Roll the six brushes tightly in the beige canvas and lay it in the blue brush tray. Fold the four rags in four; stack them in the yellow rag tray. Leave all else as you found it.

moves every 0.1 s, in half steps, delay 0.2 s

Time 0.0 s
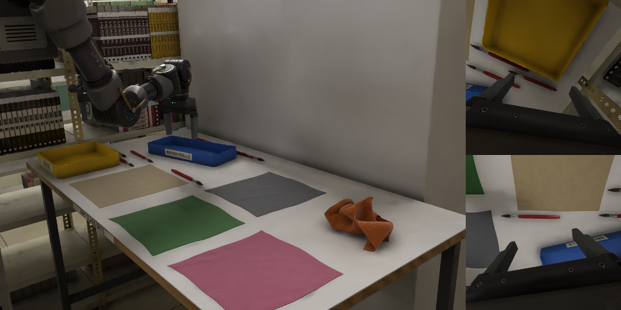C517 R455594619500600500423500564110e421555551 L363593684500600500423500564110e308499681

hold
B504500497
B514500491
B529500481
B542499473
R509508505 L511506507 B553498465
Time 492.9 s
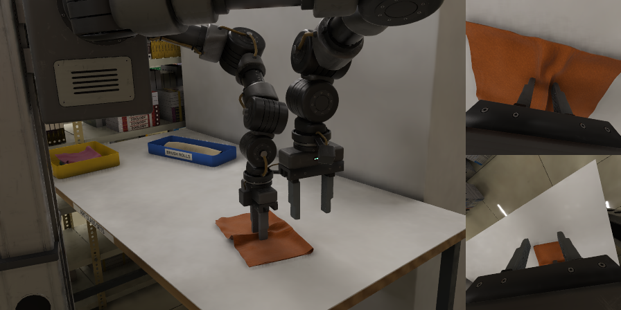C517 R533591447500600501406501465055e551489398 L512627500500600500535500406033e506522549

L500506503500500500500
hold
L498504501500500500495
hold
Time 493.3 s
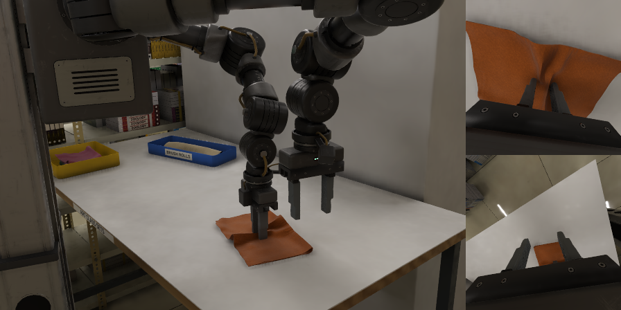C517 R533591447500600501406501465055e551489398 L512627500500600500535500406027e506522549

hold
hold
L498504501501500502493
hold
hold
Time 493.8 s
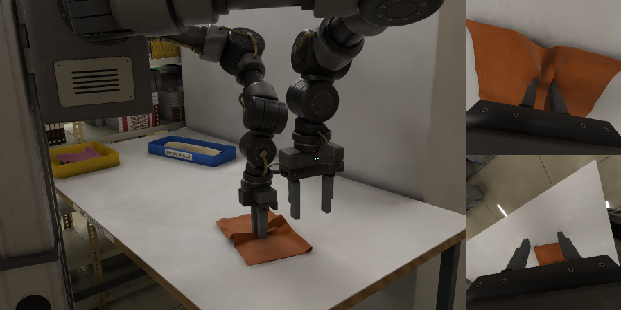C517 R533591447500600501406501465055e551489398 L512627500500600500535500406023e506522549

hold
L498506501500500500495
hold
hold
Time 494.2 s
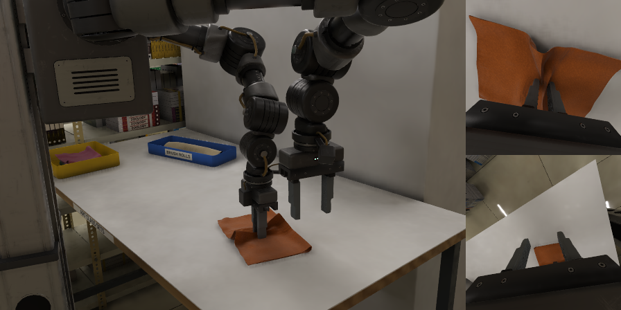C517 R533591447500600501406501465055e551489398 L512627500500600500535500406017e506522549

hold
L500504503500500500494
L500504503500500500494
hold
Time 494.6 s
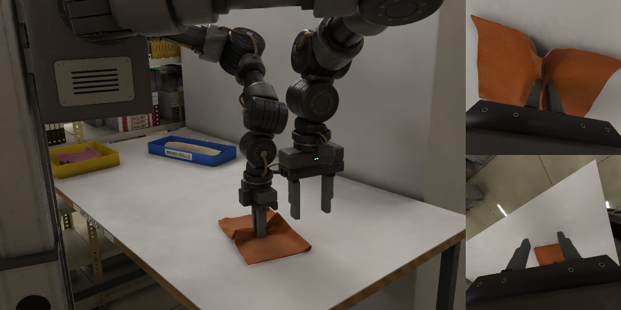C517 R533591447500600501406501465055e551489398 L512627500500600500535500406007e506522549

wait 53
L500500503
L498496501
L498490501
L500484500
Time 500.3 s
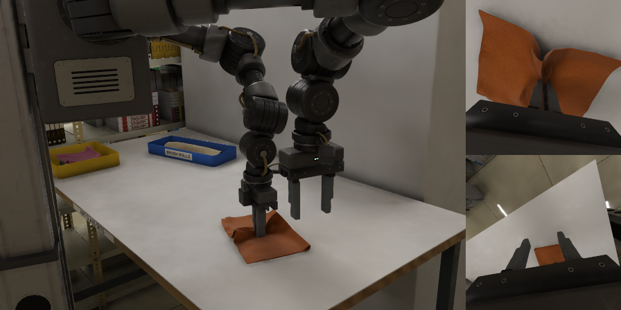C517 R533591447500600501406501465055e551489398 L512627500500600500535500407006e506522549

L500480500
L500480500
L500480500
L500480500
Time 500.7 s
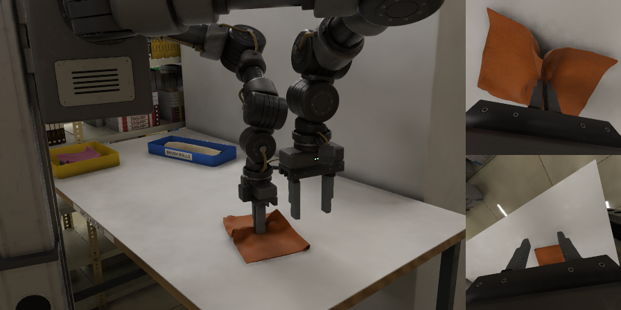C517 R533591447500600500406500465055e551489398 L512624500500600500535500406006e506520550

L500484500
L500488500
L498484501
L500476503
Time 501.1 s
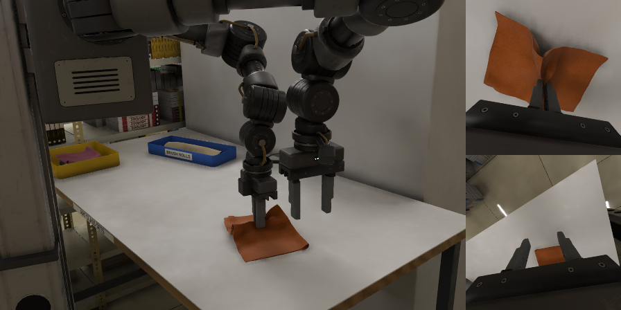C517 R534591447500600500406500465055e551489398 L512621500500600500535500406006e507518550

L499466506500498500500
L499460506
L499456506
L499456506500498500500
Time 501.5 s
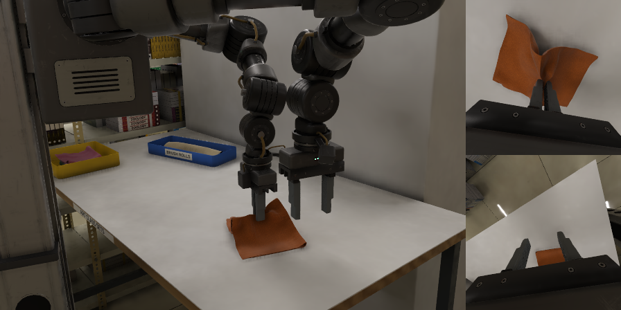C517 R534591447500600501406500465055e551489398 L512616501500600500536500407006e508515552

L498456507
L499456506e505464509
L499456506501498502500e505462506
L499454506e505458506
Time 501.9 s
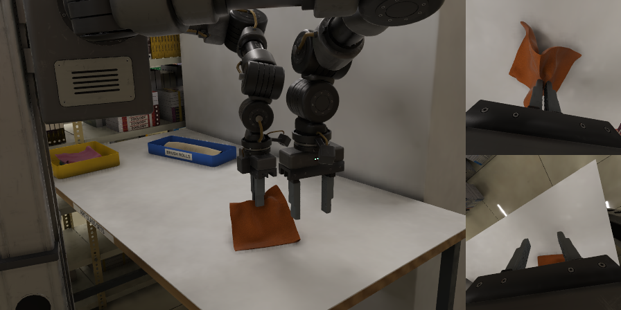C517 R533591447500600501406500465055e551489398 L512607502500600500537500407006e508508554

L499454506500498500500
L498454507500498500500
L498456507
L499456506500498500500
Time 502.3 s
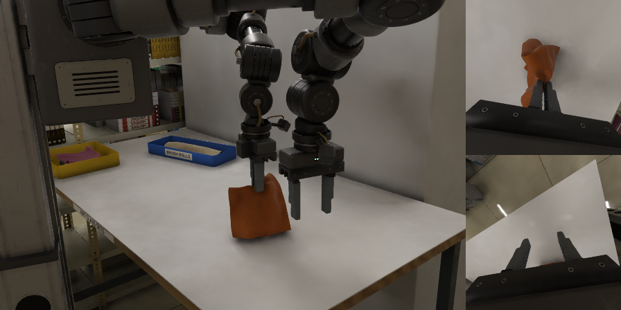C517 R534591447500600500406500465055e551489398 L512598503500600500538500408006e509501556

L499466506
L500476503
L498488501
hold
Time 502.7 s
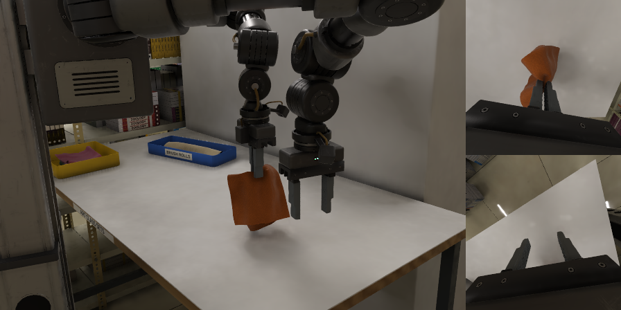C517 R533591447500600500406500465055e551489398 L511590504501600500539500408006e509494558

hold
hold
hold
hold
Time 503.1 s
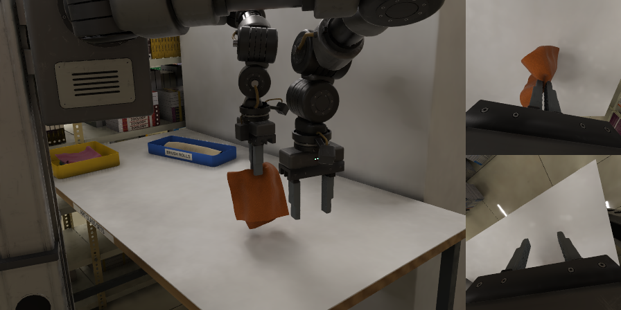C517 R534591447500600500406500465055e551489398 L511589504500600500539500408006e509493558

L501500502
hold
hold
hold
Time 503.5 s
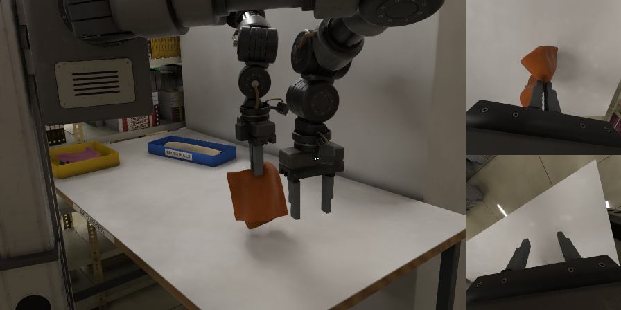C517 R533591447500600500406500465055e551489398 L511589504500600500539500408006e509493558

hold
hold
hold
hold
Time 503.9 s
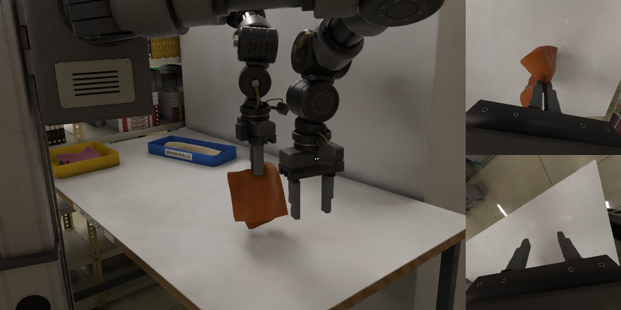C517 R533591447500600500406500465055e551489398 L511589504500600500539500408006e509493558

hold
hold
hold
hold
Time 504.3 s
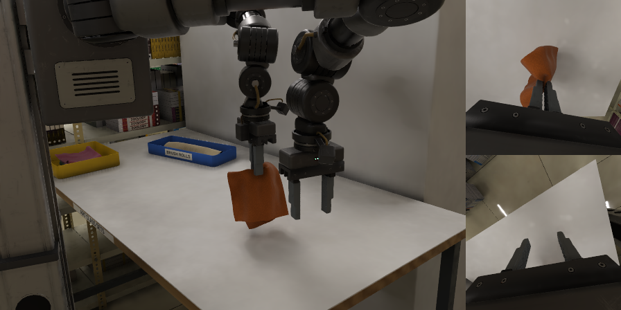C517 R533591447500600500406500465055e551489398 L511589504500600500539500408006e509493558

hold
hold
hold
hold
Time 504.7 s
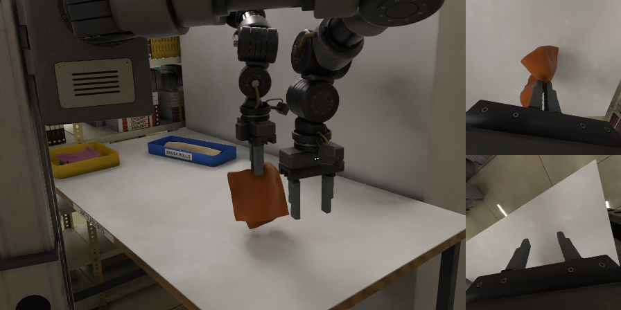C517 R533591447500600500406500465055e551489398 L511589504500600500539500408006e509493558

hold
L494496512500498500500
L491494525500496500500
L485490539500496500500
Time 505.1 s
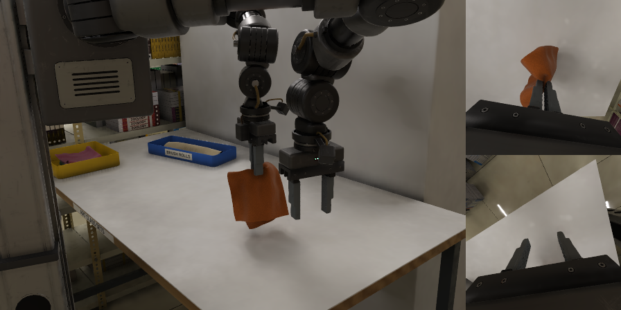C517 R533591447500600500406500465055e551489398 L511589504500600500539500408006e509493558

L484488548500496500500
L482488552500496500500
L481488550500494500500
L483490541
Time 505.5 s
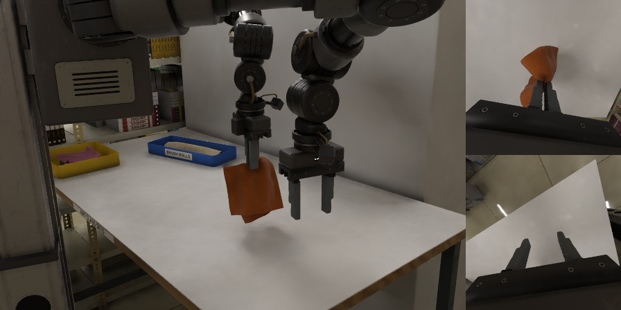C517 R533591447500600501406500465055e551489398 L509587512501600500542500409006e507492565

L486492531501496502500
L485496532
L477498543500496500500
L468498560500496500500e471490560
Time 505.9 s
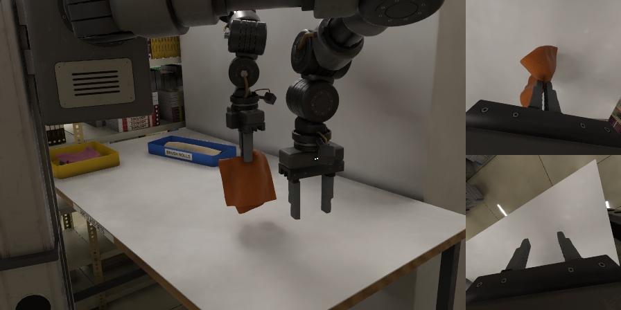C517 R533591447500600500406500465055e551489398 L506585520500600500545500410006e504490573

L461496573500494500500
L456496580500494500500
L454498581500492500500
L454496581
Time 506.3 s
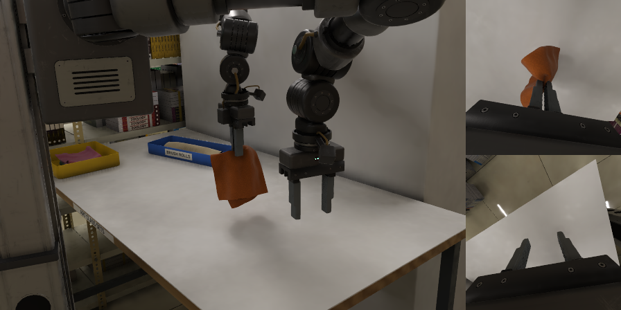C517 R534591447500600501406500465055e551489398 L499585532500600500547500412006e499489584

L454496578501494502500
L450498576501494502500
L448498576500492500500e426494570
L444498574500494500500
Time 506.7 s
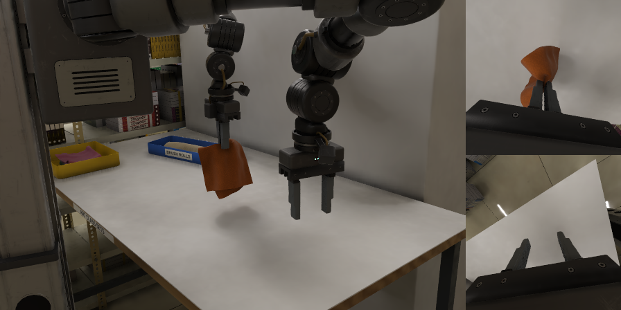C517 R534591447500600501406500465055e551489398 L490584548500600500551500414006e487489600

L442498573500494500500
L440500569501494502500
L440500569501494502500
L440500569500494500500
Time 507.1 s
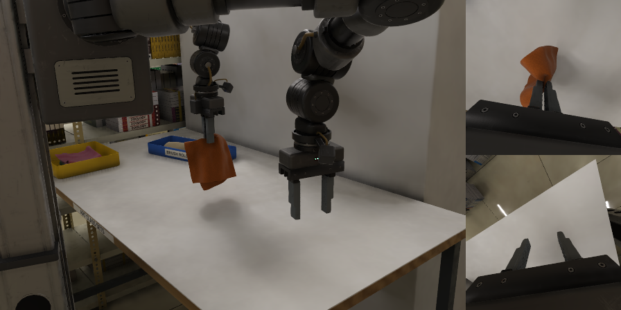C517 R533591447500600501406500465055e551489398 L480584562500600500555500416006e471488614

L438500571500494500500
L437500569
L436500565500496500500
L433500560
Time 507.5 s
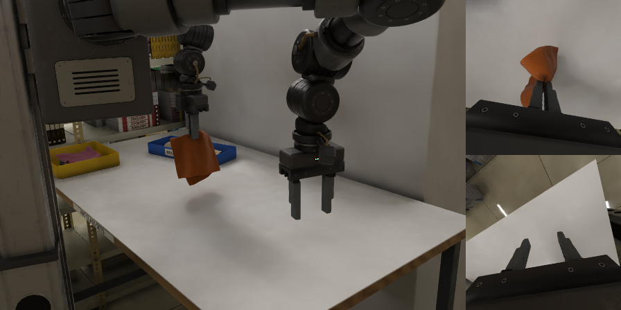C517 R534591447500600501406500465055e551489398 L468584576500600500558500419006e449490626

L429500558
L429500555
L426500555
L426502555
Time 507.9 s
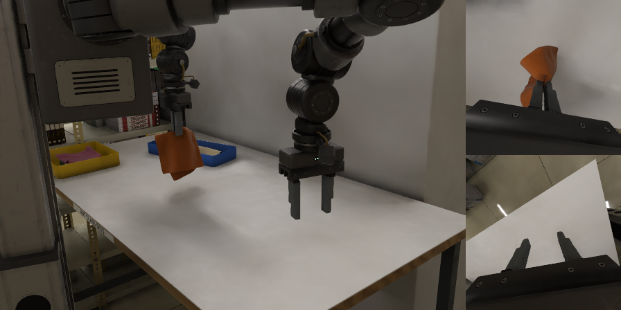C517 R533591447500600501406500465055e551489398 L454584588500600500559500419006e422492631

L429502552
L442502543
L456500529
L470500520
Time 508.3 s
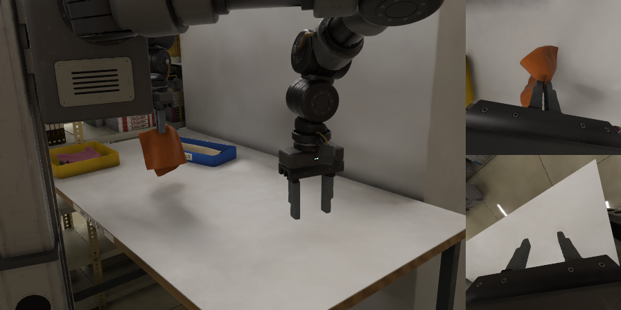C517 R533591447500600500406500465055e551489398 L440585599500600500559500419006e395495629

L475500517
L472502519e461496485
L466502521e454488483
L460502523e451484480
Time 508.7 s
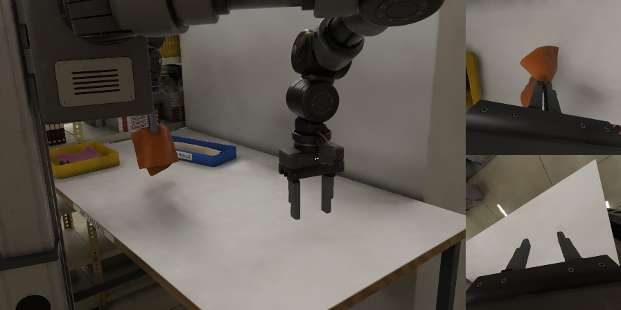C517 R534591447500600500406500465055e551489398 L434585603500600500559500419006e382497625

L462502522e456486479
L471502518e466484486
L480500513e479488489
L491500507e488492494
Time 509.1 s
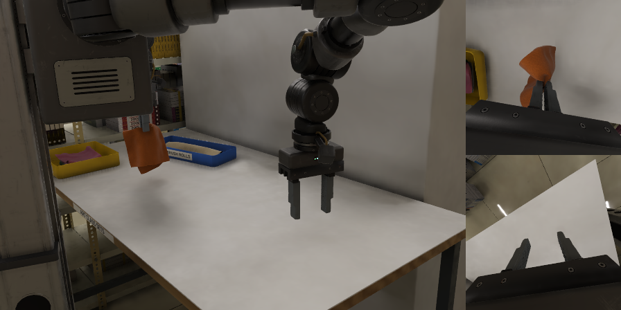C517 R533591447500600500406501465055e551489398 L426585607500600500559500419006e373494621

hold
hold
hold
hold
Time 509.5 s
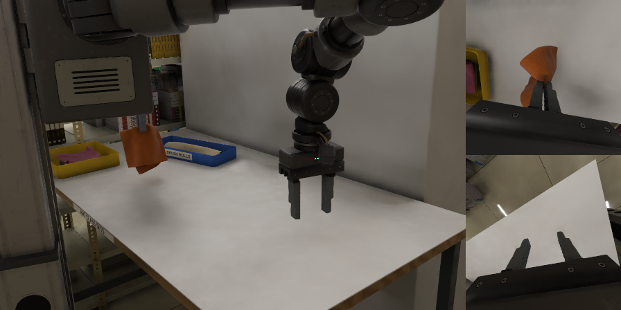C517 R533591447500600500406500465055e551489398 L425585609500600500559500419006e370492619

hold
hold
hold
hold
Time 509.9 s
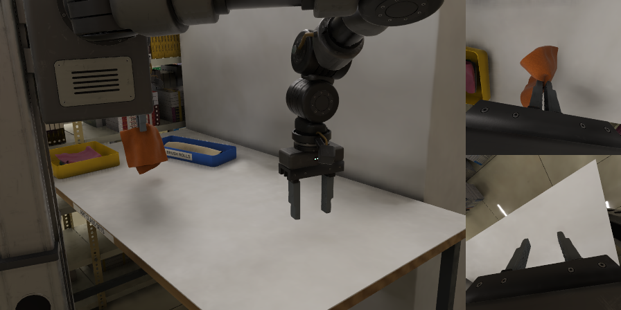C517 R533591447500600500406500465055e551489398 L425585609500600500559500419006e370492619

hold
hold
hold
hold
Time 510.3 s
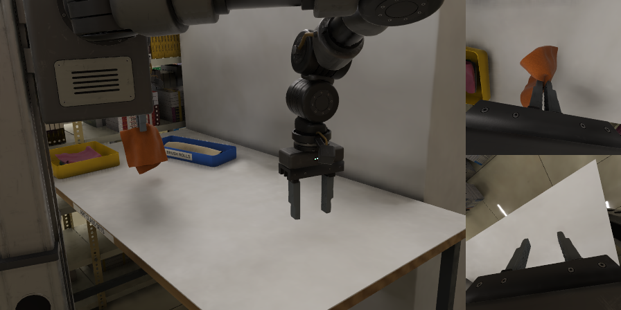C517 R533591447500600500406500465055e551489398 L425585609500600500559500419006e370492619

hold
hold
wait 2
L502508496501500502500
L504520492502500503500
